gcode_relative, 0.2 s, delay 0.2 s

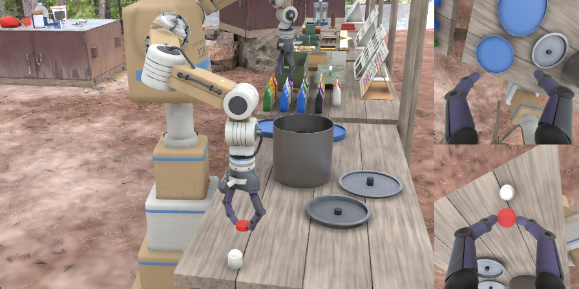R 255 -629 104, 0 0 -100, -82 57 0, 32, tips 0 -24 146, 0 24 146. L 389 278 254, 0 0 -100, 35 -94 0, 99, tips 0 58 146, 0 -57 147. Base. Camera 301 -1697 722, -9 93 -36, 100 9 -3

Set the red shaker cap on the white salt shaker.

T1 G91 G1 X-3.2 Y-5.3 Z2.3 A0.0 B0.0 C0.0 S17.0
T1 M100 (index) 0.0 -0.9 -0.1
T2 G91 G1 X0.0 Y0.0 Z0.0 A0.0 B0.0 C0.0 S99.0
